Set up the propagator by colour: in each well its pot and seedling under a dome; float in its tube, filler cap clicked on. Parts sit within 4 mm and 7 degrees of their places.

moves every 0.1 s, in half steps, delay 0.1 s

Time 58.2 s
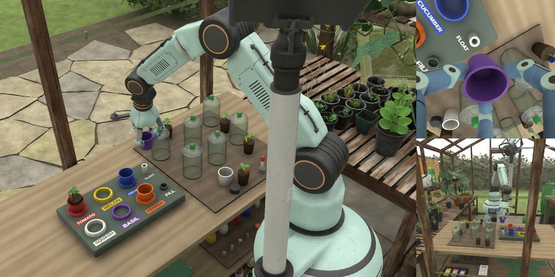C538 R447724538495598521527481594044t500470646i527515646m475514647e509610490

R467536404
R467538404498502500500
R467540402500502500500
R470540407500504500500
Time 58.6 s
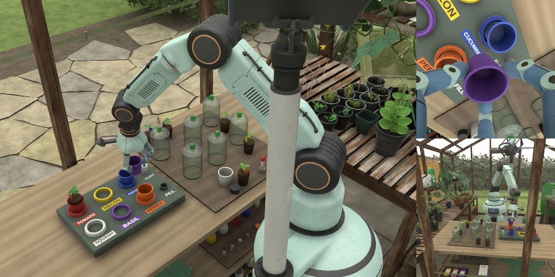C538 R440733517496598521529482594044t500470646i527515646m475514647e502612482

R471542413
R474540425
R481536440
R485528456
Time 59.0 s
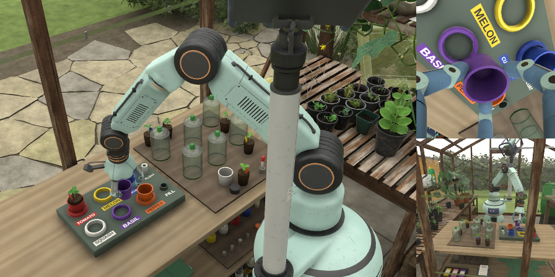C538 R434741499496598521531481593044t500470646i527515646m475514647e495616474

R489520469
R493512483
R497504494
hold
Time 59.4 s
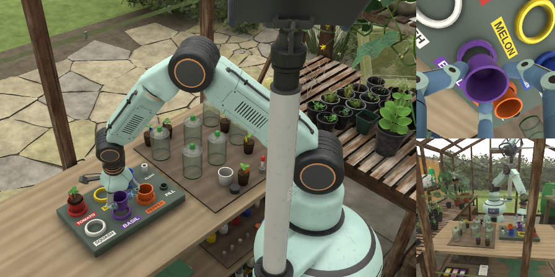C538 R432745493496598521531482593044t500470646i527515646m475514647e491620470

hold
R500512500498502500500
R500522498496502501500
R500526498
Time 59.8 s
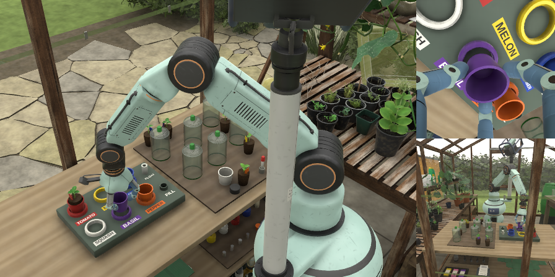C538 R432747493496598520532483593044t500470646i527515646m475514647e491620470

R500526500
R500522500i491494497
R500514500
hold
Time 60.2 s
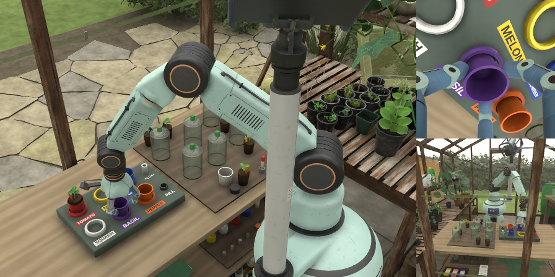C538 R431752493496598519531483593044t500470646i527515646m475514647e488623471

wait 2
Rt500504499i495497499m505497498
R500502500t500499500i499500500m500500501
Rt500498500i502501500m498501500
Rt500496500i503502500m497502500
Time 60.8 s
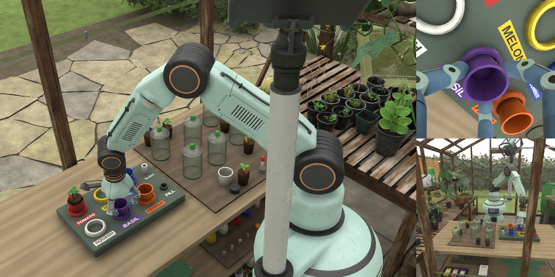C538 R432752493496598519531483593046t500469646i527515646m474514647e488624471

Rt500496500i504502500m497502500
Rm496502500
Ri501501500m497502500
Rt500499500
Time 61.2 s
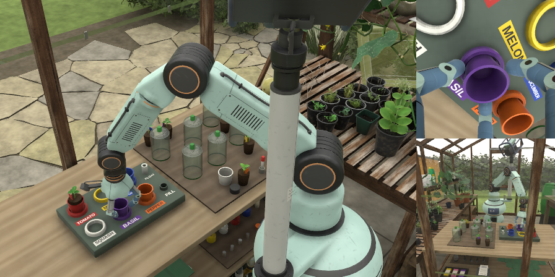C538 R432753493496598519531483593054t500465646i531517646m471516647e488624471

hold
hold
R500478500t500498500i502502500m498502500
R502454502
R509432505i502501500
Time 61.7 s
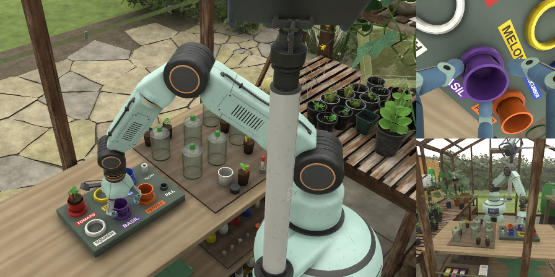C538 R431751493496598519532483593057t500463647i531518647m468518647e489623471

R520424511t500499500
R547438529500500498500
R576464547498500498500
R591480555496500499500
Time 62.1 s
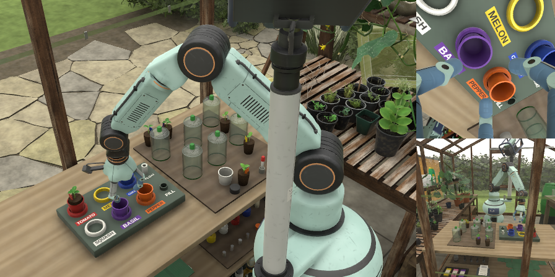C538 R437736496496598519531483593061t500462647i533519647m467519647e498612471

R594488557
R593490555498500498500
R593492555495500497500
R595492556
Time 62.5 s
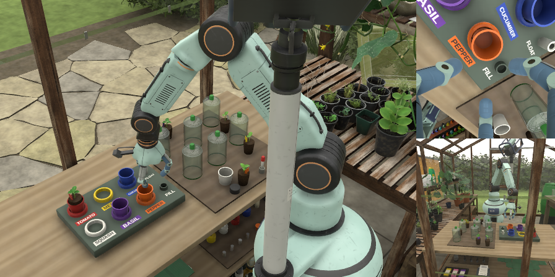C538 R457733508496599516531486594061t500462647i533519647m467519647e510603478

R594490557496500499500
R593490555496500499500
R593490555495500497500
R594492557
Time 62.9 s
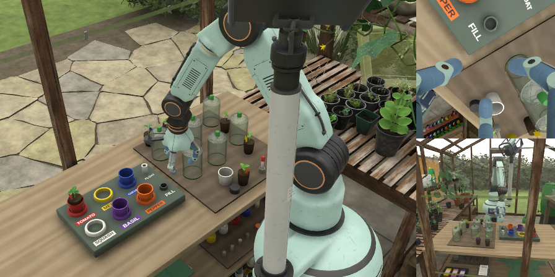C538 R479731520496599513531489594061t500462647i533519647m467519647e522598484

R592494557496500499500
R591498555496500499500
R595506556495500497500
R593512555495500497500
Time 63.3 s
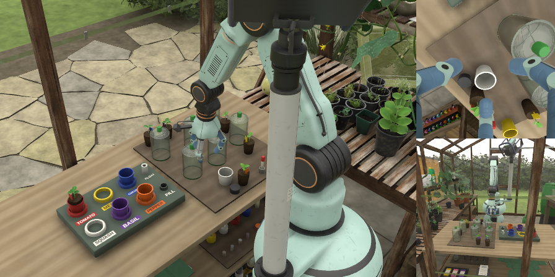C538 R500730532497600509531492595061t500462647i533519647m467520647e532595490

R591516555496500499500
R591516555498500498500
R594516557497500496500
R595518556495500497500
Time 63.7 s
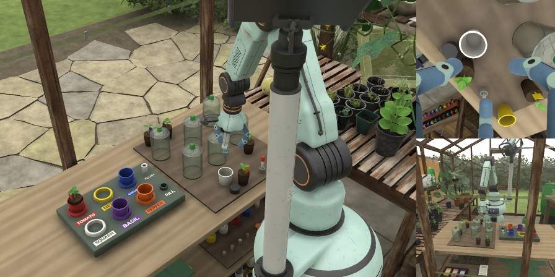C538 R520733544498600506531495595061t500462647i533519647m467520647e540597498

R593520555
R593524555498500498500
R589528553498500498500
R587530552498500498500
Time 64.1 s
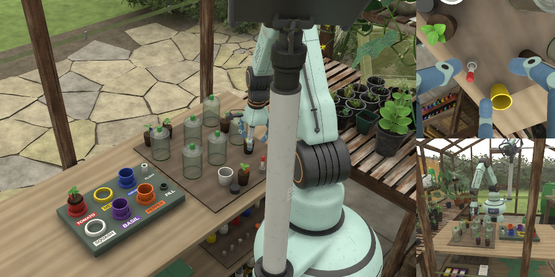C538 R541737556499600503531498595061t500462647i533519647m467520647e549601508

R582532550498500498500
R571530544
R560528535500500498500
R544520526
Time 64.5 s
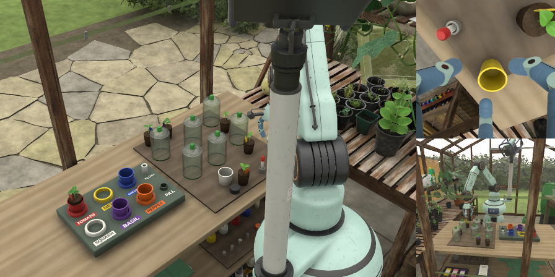C538 R559744566499600500531500595061t500462647i533519647m467520647e558609519

R531516518
R516508510
R505502503
hold
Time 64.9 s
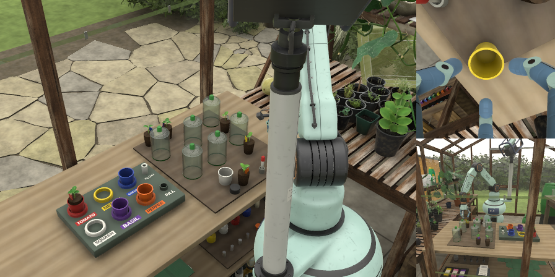C538 R567748571499600500531500595061t500462647i533519647m467520647e562613523

hold
hold
hold
R496510499
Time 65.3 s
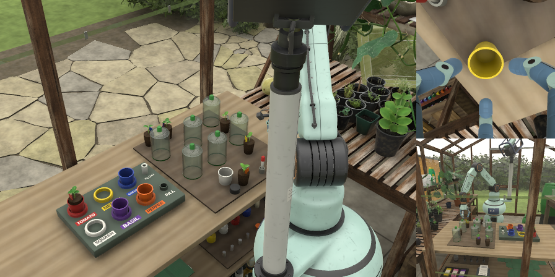C538 R567748571500600501531500595061t500462647i533519647m467520647e562613523

R492522499
R494532499
R498534500
R500530500
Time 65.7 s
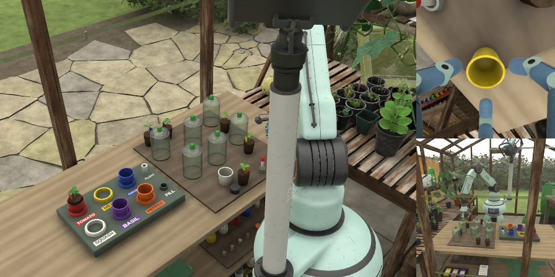C538 R565753570500600500531500595061t500462647i533519647m467520647e562616525

R502528500
R500522500
R500514500
R500506500
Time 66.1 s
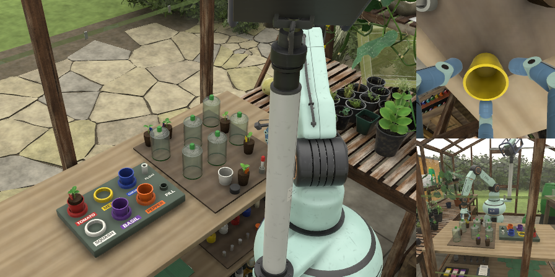C538 R566758570500600500531500595061t500462647i533519647m467520647e562620528

hold
hold
Rt500505500i496498500m505497500
hold
Rt500505500i496498500m505497500
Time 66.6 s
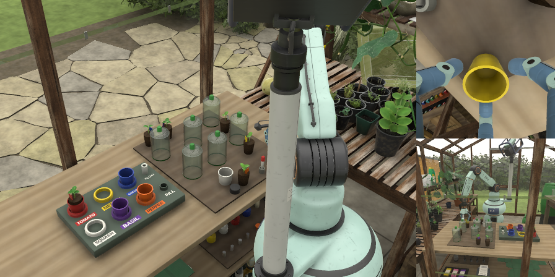C538 R566759570500600500531500595057t500464647i532518647m469518647e562620528

Rt500505500i496498500m505497500
Rt500505500i496498500m505497500
Rt500502500i496498500m502499500
Rt500502499i496498499m504497498
Rt500506498i492495497m509495496
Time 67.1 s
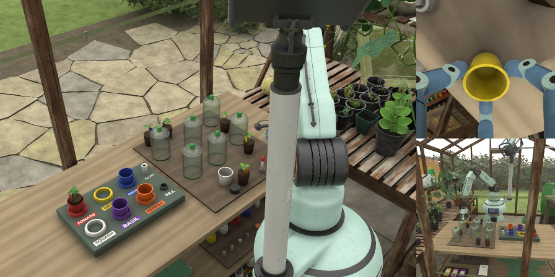C538 R566759570500600501531500595048t500469647i528516647m473516647e562620528

Rt500509497i489493496m512493495
hold
hold
R500480500
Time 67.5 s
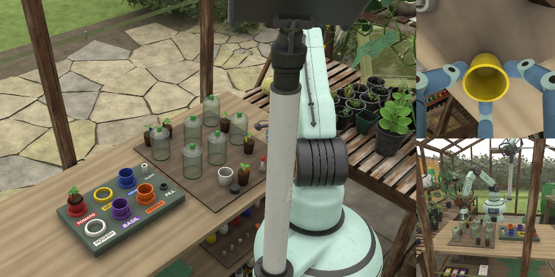C538 R566759570500600501531500595046t500469646i527516646m474515646e562620528

R496456499
R483434494
R468422487
R446420480498502498500
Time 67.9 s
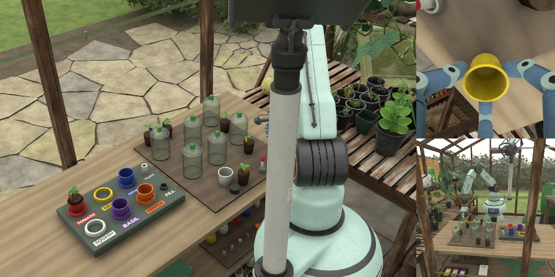C538 R564750570500600501531499595045t500469646i527515646m474515646e561614524

R429426472
R414440466
R406454464
R404464464
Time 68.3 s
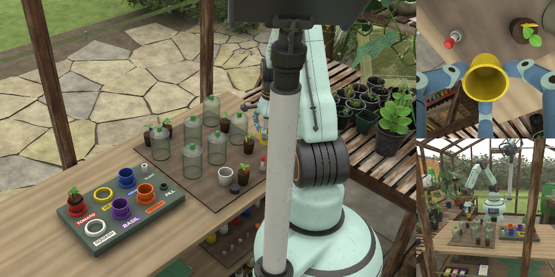C538 R549734564501600500532500595045t500469646i527515646m474515646e553603511

R401468462
R403470462
R401468462
R399468461
